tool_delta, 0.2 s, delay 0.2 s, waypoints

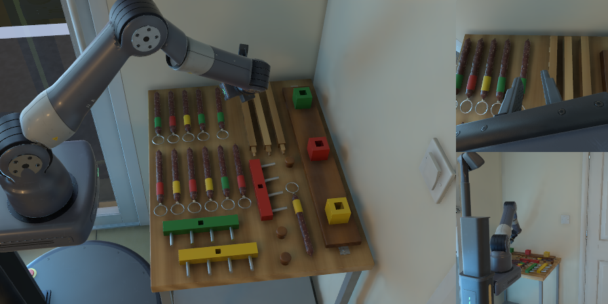R 26 945 1063, -19 75 63, 91 -10 41, 31. Base. Camera 1078, 1 75 66, 100 -1 0

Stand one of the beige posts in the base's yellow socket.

R510555583485514528500 B500500500
